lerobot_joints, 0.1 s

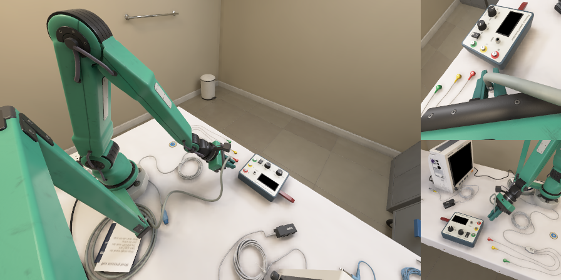R joints 39 19 138 -22 -172, 354 -287 80, 56 -45 -70, -70 -71 -10, 11. Camera 38 -464 588, 50 48 -72, 69 -72 0
{"j1.pos": 39.0, "j2.pos": 18.5, "j3.pos": 137.7, "j4.pos": -22.1, "j5.pos": -172.0, "grip.pos": 10}

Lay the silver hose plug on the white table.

{"j1.pos": 37.5, "j2.pos": 21.5, "j3.pos": 144.3, "j4.pos": -33.1, "j5.pos": -172.2, "grip.pos": 0}
